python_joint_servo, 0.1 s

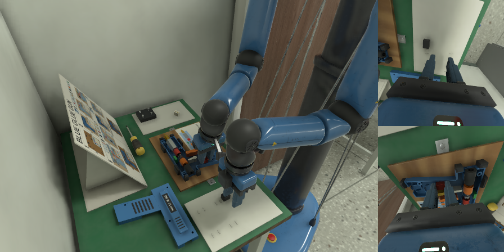R joints -41 9 83 -9 -99 124, 397 11 823, 2 -20 -98, 99 11 0, 21. L joints -1 -5 107 0 -103 8, 406 211 862, 0 0 -100, -13 99 0, 30. Torso joints 752. Base. Camera 660 542 1432, -28 -73 -62, -93 37 -1
right.servo_j([-0.715, 0.162, 1.457, -0.164, -1.736, 2.160])
right.gripper.move(0.021)
left.servo_j([-0.015, -0.081, 1.875, 0.000, -1.795, 0.140])
left.gripper.move(0.030)
torso.move(0.752)
base.move(0.000, 0.000, 0.000)

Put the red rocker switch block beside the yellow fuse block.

right.servo_j([-0.695, 0.144, 1.482, -0.130, -1.710, 2.146])
right.gripper.move(0.011)
left.servo_j([-0.016, -0.081, 1.876, 0.000, -1.795, 0.141])
